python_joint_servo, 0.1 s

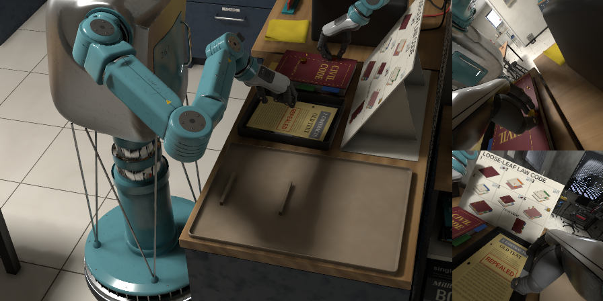R joints 75 31 -82 131 31 -89 104, 436 -21 103, 2 33 -94, 100 -6 0, 37, tips 15 11 124, 15 82 126, 6 43 74. L joints 89 31 -92 44 105 -111 -153, 516 325 46, 0 0 -100, 98 21 0, 13, tips 16 -33 124, 24 -62 124, 7 -61 125. Torso joints 256. Base. Camera 806 -1446 1143, -27 73 -63, 95 30 -5
right.servo_j([1.318, 0.536, -1.432, 2.280, 0.541, -1.547, 1.807])
right.gripper.move(0.037)
right.move_thumb(0.015, 0.011, 0.124)
right.move_index(0.015, 0.082, 0.126)
right.move_middle(0.006, 0.043, 0.074)
left.servo_j([1.551, 0.533, -1.606, 0.773, 1.834, -1.941, -2.664])
left.gripper.move(0.013)
left.move_thumb(0.016, -0.033, 0.124)
left.move_index(0.024, -0.062, 0.124)
left.move_middle(0.007, -0.061, 0.125)
torso.move(0.256)
base.move(0.000, 0.000, 0.000)

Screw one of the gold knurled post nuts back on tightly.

right.move_thumb(0.016, 0.011, 0.124)
right.move_index(0.015, 0.083, 0.126)
right.move_middle(0.006, 0.044, 0.074)
left.servo_j([1.517, 0.639, -1.532, 0.813, 1.982, -1.815, -2.290])
left.gripper.move(0.000)
left.move_thumb(0.016, -0.039, 0.123)
left.move_index(0.024, -0.061, 0.124)
left.move_middle(0.007, -0.058, 0.124)
